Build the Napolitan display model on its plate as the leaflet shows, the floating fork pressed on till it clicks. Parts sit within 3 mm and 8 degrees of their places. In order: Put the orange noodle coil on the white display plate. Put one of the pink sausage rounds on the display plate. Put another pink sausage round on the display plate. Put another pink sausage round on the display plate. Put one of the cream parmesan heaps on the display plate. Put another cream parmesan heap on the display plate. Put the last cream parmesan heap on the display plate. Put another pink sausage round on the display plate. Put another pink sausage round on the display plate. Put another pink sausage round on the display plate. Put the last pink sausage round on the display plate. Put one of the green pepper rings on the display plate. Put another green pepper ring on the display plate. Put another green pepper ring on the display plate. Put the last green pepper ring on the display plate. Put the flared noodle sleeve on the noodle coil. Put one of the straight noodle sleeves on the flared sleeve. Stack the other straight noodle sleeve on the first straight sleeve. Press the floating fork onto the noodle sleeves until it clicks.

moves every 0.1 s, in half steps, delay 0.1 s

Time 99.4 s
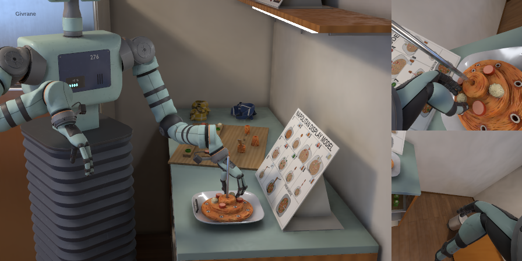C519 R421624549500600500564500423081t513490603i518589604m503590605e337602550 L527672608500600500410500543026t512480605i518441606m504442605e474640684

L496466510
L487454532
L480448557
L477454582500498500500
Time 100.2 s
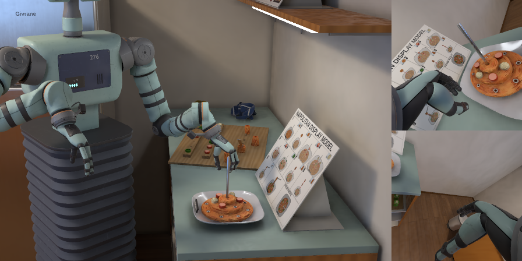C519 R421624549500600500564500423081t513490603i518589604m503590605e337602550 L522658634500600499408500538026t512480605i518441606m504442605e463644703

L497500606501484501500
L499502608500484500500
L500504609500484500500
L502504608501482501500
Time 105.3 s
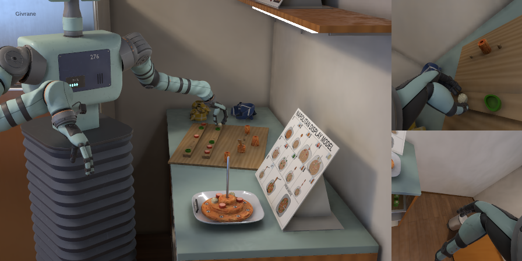C519 R421624549500600500564500423081t513490603i518589604m503590605e337602550 L526677810500600500417500445028t512481605i518440606m504441605e446610762

L500504500
hold
hold
Lt500497500i500504500m499503500
Lt500495500i500506500m500505500
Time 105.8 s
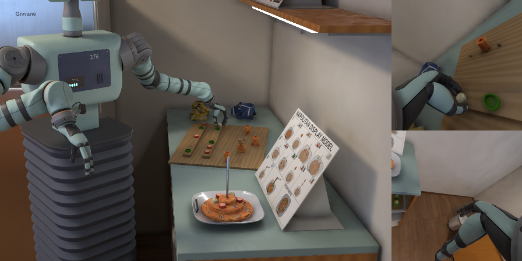C519 R421624549500600500564500423081t513490603i518589604m503590605e337602550 L526678810500600500417500445026t512481605i518442606m504441605e447611762

Li500506500m500505500
Lt500494500i500506500m500505500
Lt500495500i500506500m500505500
L499500499t500495500i500507500m500505500
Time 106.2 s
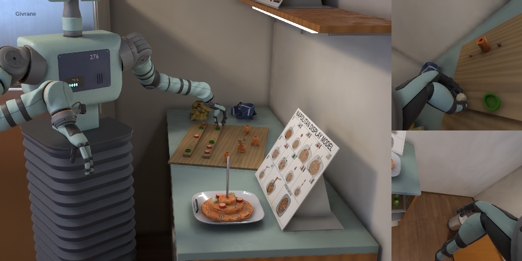C519 R421624549500600500564500423081t513490603i518589604m503590605e337602550 L526677810500600500417500445016t513476605i518447606m504447606e447611762

Lt500498499i500503499m500501499
Lt501494498i499505498m500501499
L499498499
L499490499
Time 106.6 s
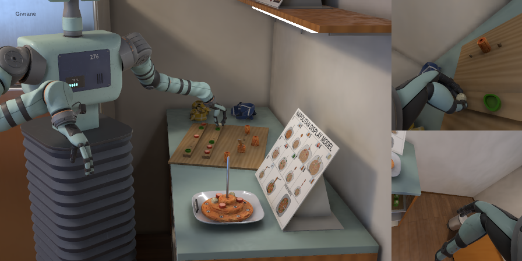C519 R421624549500600500564500423081t513490603i518589604m503590605e337602550 L526677810500600500417500445015t513476605i518448606m503448605e447611762

L499476499
L499456499
L500438497500502500500e479480514
L501416490500504500500
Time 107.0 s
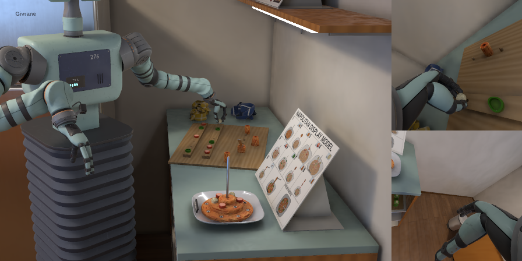C519 R421624549500600500564500423081t513490603i518589604m503590605e337602550 L526671810500600500416500445015t513475604i518449606m503448605e445609763

L506402479500508500500
L514404458499514499500
L520416437497522500500e486486506
L525440420499530501500e496502499
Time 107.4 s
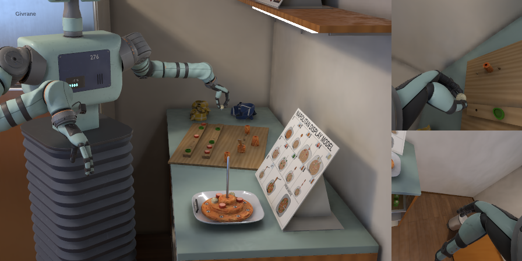C519 R421624549500600500564500423081t513490603i518589604m503590605e337602550 L529649802500600500411500454015t513475604i518449606m503448605e439601768

L531464407500534500500e503500500
L535484399500536500500e511502500
L535496397499538501500e518504498
L535502397497538500500e524510495
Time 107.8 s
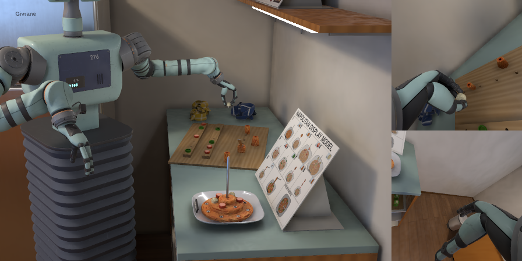C519 R421624549500600500564500423081t513490603i518589604m503590605e337602550 L536645780500600501402500480015t513475604i518449606m503448605e441602767

L535504397497538500500t500495499m500502499e529514492
L535504397499538499500
L535504397499538499500
L534504398499538501500
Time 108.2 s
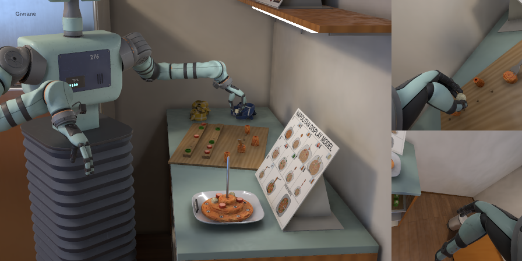C519 R421624549500600500564500423081t513490603i518589604m503590605e337602550 L543647760500600501400500505015t512476605i517449606m503448605e446604766

L532504397499538501500
L531504398499538499500
L528502398499536499500
L525502398500536500500e553512478
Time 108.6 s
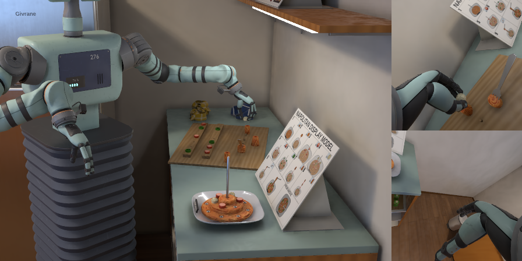C519 R421624549500600500564500423081t513490603i518589604m503590605e337602550 L551648735500600501407500537015t512476605i517449606m503448605e460606763

L520502399500538500500e553516472
L515504397497538500500
L511502396497536500500
L504502398499536499500
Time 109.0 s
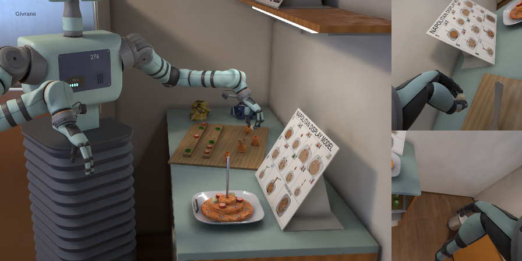C519 R421624549500600500564500423081t513490603i518589604m503590605e337602550 L555650712500600501421499562015t512476605i517449606m503448605e472608756

L501502398499538499500
L497502397499538501500
L493502396499536501500
L489504397499536499500e543518453
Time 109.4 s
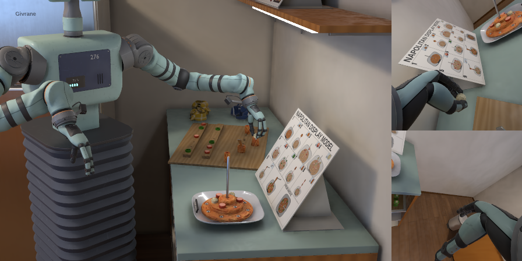C519 R421624549500600500564500423081t513490603i518589604m503590605e337602550 L555651691500600501439499579015t512476605i517449606m503448605e480609750

L484504396499536499500e540520447
L480502395499536501500e540516445
L477502395499536501500e540514442
L477504395497538500500e538516435
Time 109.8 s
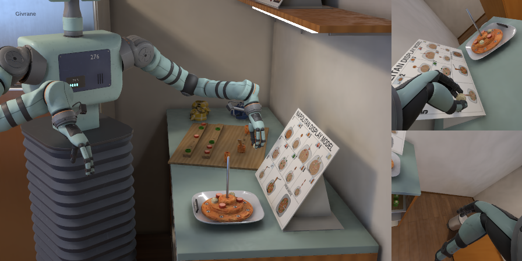C519 R421624549500600500564500423081t513490603i518589604m503590605e337602550 L552653668500600501464499593015t512476605i517449606m503448605e490612739

L477502395499538499500e537516428
L476502396500536500500e535514424
L476504396499536501500
L479502396497536500500
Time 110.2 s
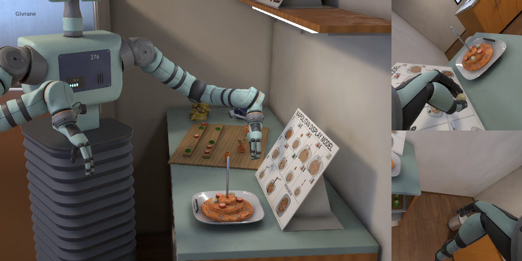C519 R421624549500600500564500423081t513490603i518589604m503590605e337602550 L547655644500600501492499600015t512476605i517449606m503448605e498616723

L479502396499536499500
L476502396499536499500
L474504398499536499500
L469506401500536500500
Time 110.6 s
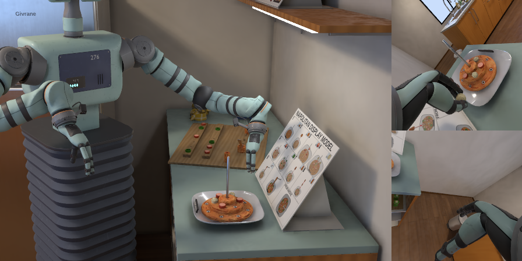C519 R421624549500600500564500423081t513490603i518589604m503590605e337602550 L542657618500600500524500597015t512476605i517449606m503448605e505616696

L465506402500536500500
L462508408499536499500
L458514418499532499500
L459520435499526499500
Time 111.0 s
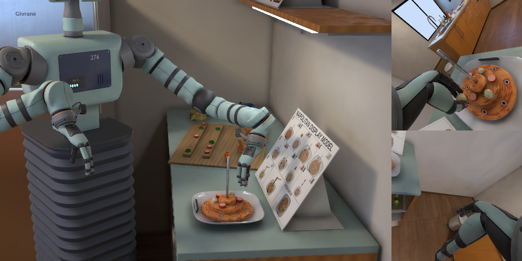C519 R421624549500600500564500423081t513490603i518589604m503590605e337602550 L535659599499600500547500588015t512476605i517449606m503448605e505614679

L466524455499520499500
L479522475499512499500
L490518491
hold
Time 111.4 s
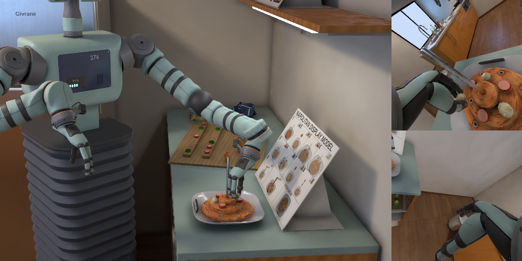C519 R421624548500600500564500423081t513490603i518589604m503590605e336602550 L529665590500600500558500582015t512476605i517449606m503448605e501612665

L499500504500500500500
hold
hold
hold
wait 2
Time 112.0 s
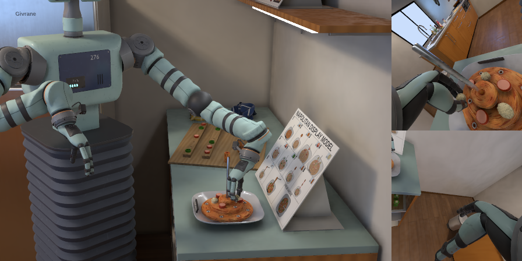C519 R421624549500600500564500423081t513490603i518589604m503590605e336602550 L529666590500600500558500582015t512476605i517449606m503448605e501612665

L497496506
hold
hold
hold
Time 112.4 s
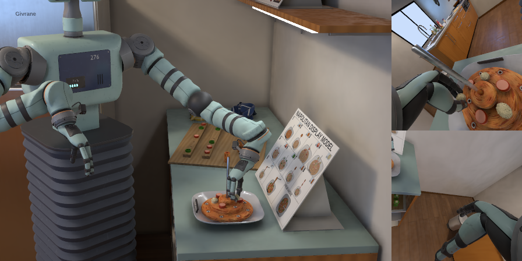C519 R421624549500600500564500423081t513490603i518589604m503590605e336602550 L529666591500600500558500582015t512476605i517449606m503448605e501613665

hold
Lt499495499i500504499m500501500
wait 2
L496504502
L496512502
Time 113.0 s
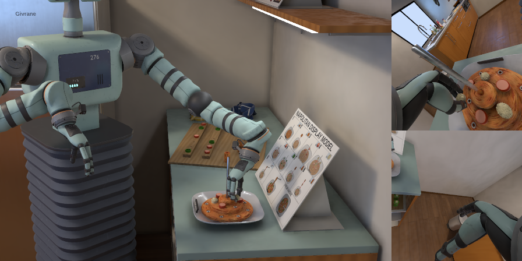C519 R421624549500600500564500423081t513490603i518589604m503590605e336602550 L528666591500600500558500582015t511476605i518449606m503448605e501613665

L496514502
L496512502
L497510503t502495499
L499506501
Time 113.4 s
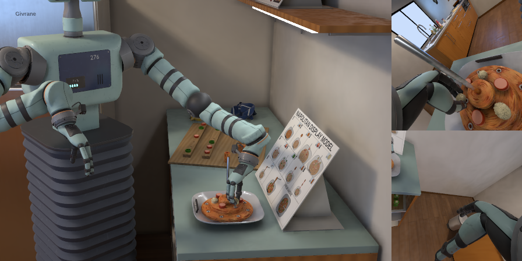C519 R421624549500600500564500423081t513490603i518589604m503590605e336602550 L528670591500600500558500582015t511476605i518449606m503448605e500613664

L499502501
hold
hold
hold
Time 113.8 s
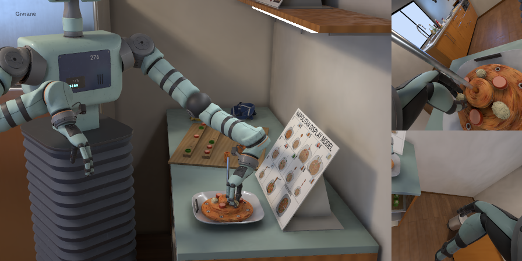C519 R421624549500600500564500423081t513490603i518589604m503590605e336602550 L528671590500600500558500582015t512476605i518449606m503448605e499613664

L499502501
L499506501t501496499i500503499
L499504501t500499500i500501500m500501500
Lt500501500i500499500m500499500
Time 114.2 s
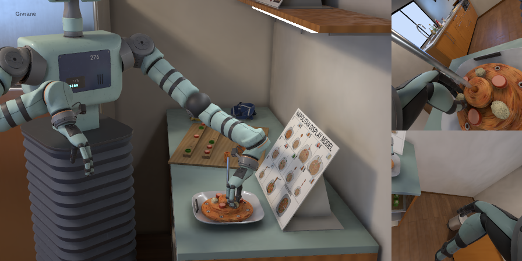C519 R421624549500600500564500423081t513490603i518589604m503590605e336602550 L528672590500600500558500582015t512476605i518449606m503448605e499613663

L497496503t500501500i500498500m500498500
Lt500502500i500498500m500497500
Lt500503500i500497500m500497500
Lt500505500i500494500m500495500
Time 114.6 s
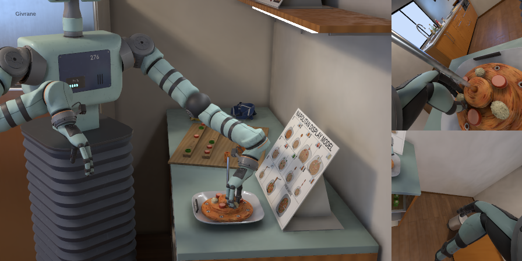C519 R421624549500600500564500423081t513490603i518589604m503590605e336602550 L528672590500600500558500582019t512478605i518447606m503446606e499613663

Lt501502500i500494500
hold
hold
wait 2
L500492503
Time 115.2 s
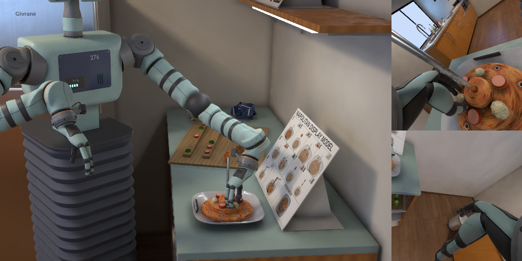C519 R421624549500600500564500423081t513490603i518589604m503590605e336602550 L528672590500600500558500582027t512481605i518441606m503441606e499613663

L500480506
L503466511500496500500
L518452530500488500500
L533444555500480500500
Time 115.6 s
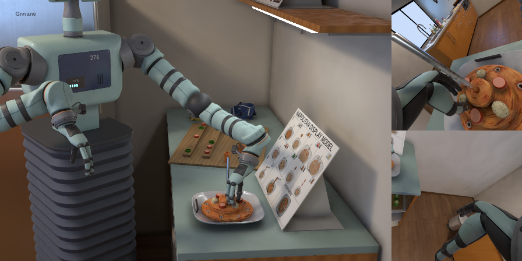C519 R421624548500600500564500423081t513490603i518589604m503590605e336602550 L529667592500600500556500583027t512480605i518441606m503441606e501614669

L533454579499472501500
L522468597499466501500
L506482606500464500500
L490494608501464501500e478524621
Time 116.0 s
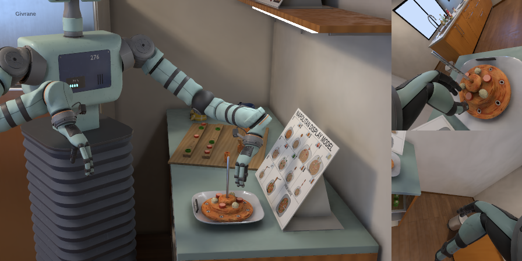C519 R421624549500600500564500423081t513490603i518589604m503590605e336602550 L535659607500600500539500592027t512480605i518441606m503441606e504617687

L479500608500466503500
L473504606499466501500m500499500
L472506605500466500500
L469508605501466501500t500501500e444502606
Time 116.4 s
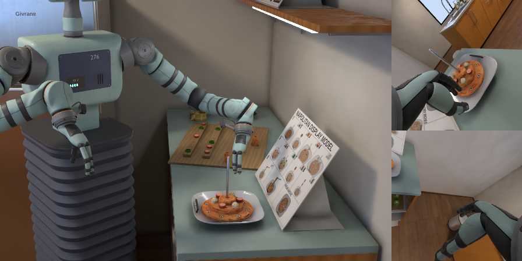C519 R421624549500600500564500423081t513490603i518589604m503590605e336602550 L532659631501600499513500599027t512480605i518441606m503441606e498621714

L469508605500466503500e435500598
L469508605500466503500i500499500e428496594
L468508606501466501500e420492587
L469508605500466500500e414490579
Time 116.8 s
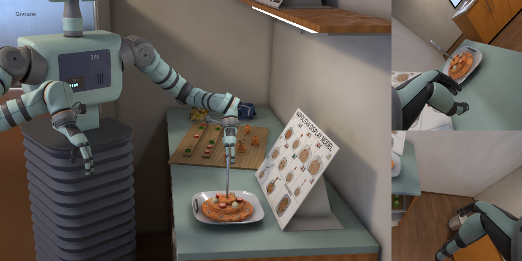C519 R421624549500600500564500423081t513490603i518589604m503590605e337602550 L526661654500600500487500599028t512481605i518441606m503440606e483620737

L469508605500464500500e408488570
L468508606501464501500m500499500e403486561
L469508605501466501500e400484549
L470508606500466500500t500501500
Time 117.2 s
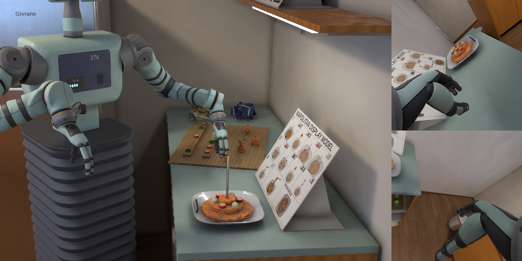C519 R421624549500600500564500423081t513490603i518589604m503590605e337602550 L518663680500600499458500591029t512481605i518440606m503440606e457617756

L470508606501466499500
L470510606503466500500
L470512600501466501500e407480512
L473512595501468501500i500499500e414484505
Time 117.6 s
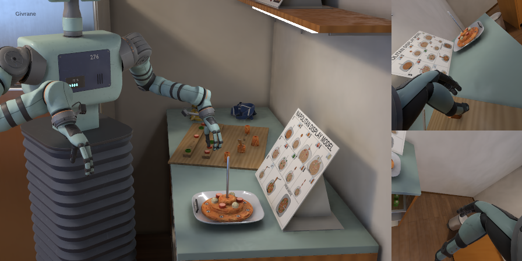C519 R421624549500600500564500423081t513490603i518589604m503590605e337602550 L512665703500600500436500577029t512482605i518440606m503439606e436611762

L476514579503474500500
L481518562501480499500
L489516539500488500500
L492514520501494501500
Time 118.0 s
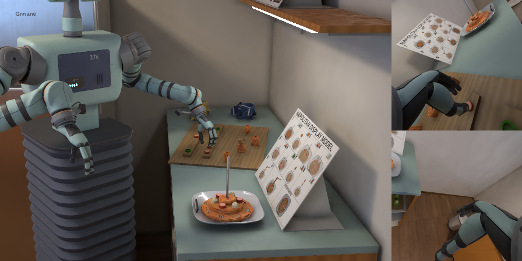C519 R421624549500600500564500423081t513490603i518589604m503590605e337602550 L508668718500600500424500565030t512482605i518439606m503439606e426609762

L498508509
L500502503500498500500
hold
hold
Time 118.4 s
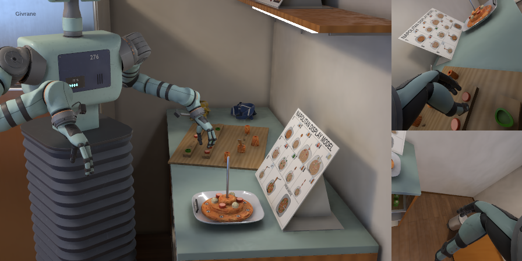C519 R421624549500600500564500423081t513490603i518589604m503590605e337602550 L507671721500600500422500562030t512482605i518439606m503439606e424609761

hold
hold
L500498497
L501498496
hold
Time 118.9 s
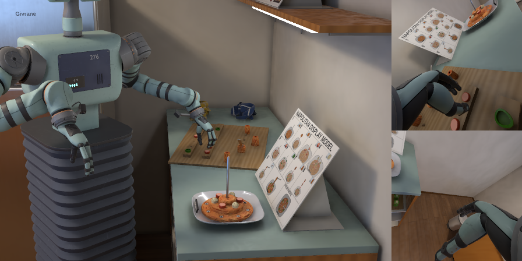C519 R421624549500600500564500423081t513490603i518589604m503590605e337602550 L507671721500600500421500562030t512482605i518439606m503439606e424610761

hold
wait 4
L507512495
L512528492t500499500i500501500m500501500
L510528493
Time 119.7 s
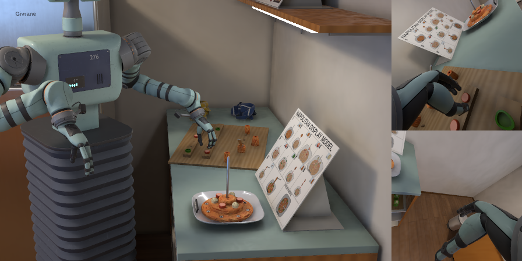C519 R421624549500600500564500423081t513490603i518589604m503590605e337602550 L508672720500600500421500562030t512482605i518439606m503439606e425611761

L503522497
L500510500
L499500499
Lt500496500i500505500m500503500
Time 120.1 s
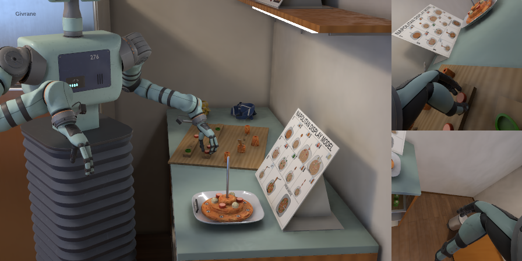C519 R421624549500600500564500423081t513490603i518589604m503590605e337602550 L509677719500600500422500562028t512481605i518440606m503440606e426614759

L500500500t500494500i500507500m500506500
Li500508500
Lt500495500i500509499m500506500
Lt500500499i500509499m500506500
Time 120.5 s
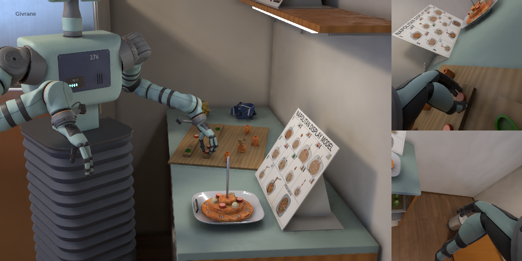C519 R421624549500600500564500423081t513490603i518589604m503590605e337602550 L509677719500600500421500562019t513477605i518445606m503445606e426614759

Lt500498499i500504499m500501499
Lt501493498i499505498m500501499
hold
L499498501
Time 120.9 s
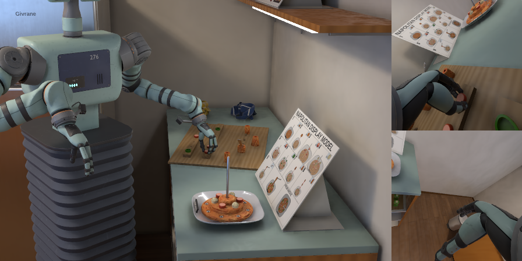C519 R421624549500600500564500423081t513490603i518589604m503590605e337602550 L509677719500600500421500562017t512478605i518448606m503447605e426614759

L499488501e496500499
L501476499t501495499i500503499
L501464487500496500500
L501456466500490500500
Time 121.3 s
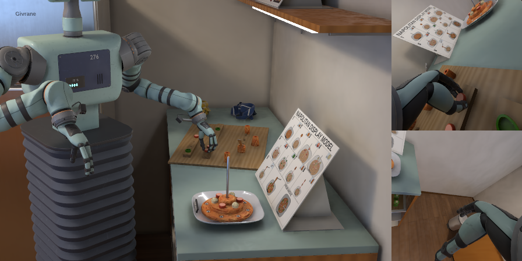C519 R421624549500600500564500423081t513490603i518589604m503590605e337602550 L509674718500600500421500562017t513477604i518448606m503447605e426613759

L503460435500480500500t500494499i500504499
L505470409500472500500e503570440
L507478395500468500500e509588416
L507486392500466500500e517586404
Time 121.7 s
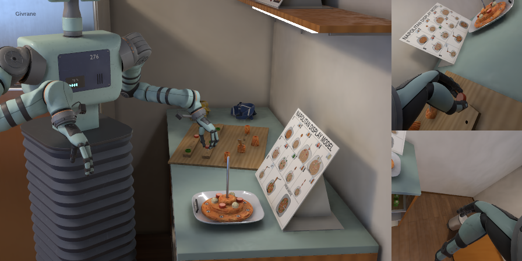C519 R421624549500600500564500423081t513490603i518589604m503590605e337602550 L509667706500600500413500550017t512477605i518448606m503447605e426622752

L507490392500466500500e532568415
L507492392500468500500e549552429
L508492393500468500500e561544428
L507492395500466500500e563540419
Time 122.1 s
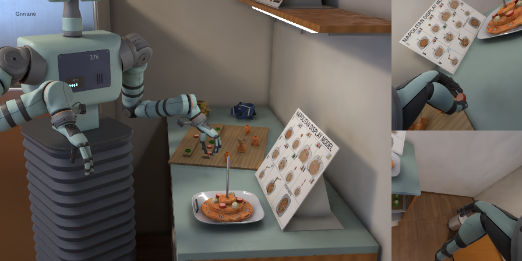C519 R421624549500600500564500423081t513490603i518589604m503590605e337602550 L511666681500600500404500526017t512476605i518448606m503447605e433637733

L505492394500466500500e563536411
L505494394500466500500e561528404
L505494394500466500500e557520397
L505492394500468500500e552510393
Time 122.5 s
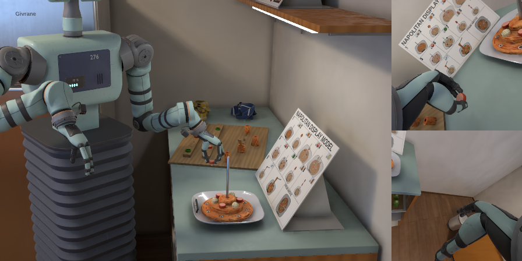C519 R421624549500600500564500423081t513490603i518589604m503590605e337602550 L513665657500600501400500500017t512476605i518448606m503447605e447645714

L507492395499468499500e545502389
L507494395499466499500e526494380
L506500399499468501500e510486379
L503504405499472501500e508478391
